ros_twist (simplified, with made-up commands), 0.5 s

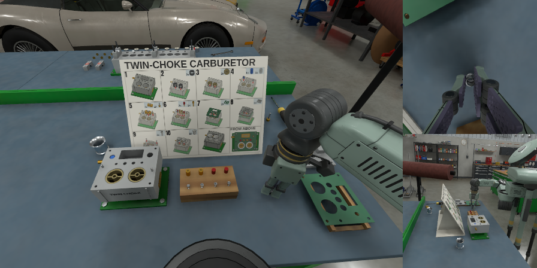R 497 -114 894, 0 0 -100, -99 15 0, 12. Base. Head 13 45. Camera 236 18 1318, 69 15 -70, 22 -98 0

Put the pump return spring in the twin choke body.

twist: {linear: {x: -0.003, y: 0.073, z: 0.094}, angular: {x: 0.00, y: 0.00, z: 0.00}}
gripper: {position: 0.009}
cmd_vel: {linear: {x: 0.000, y: 0.000}, angular: {z: 0.000}}
head: {pan: 0.00, tilt: 0.00}
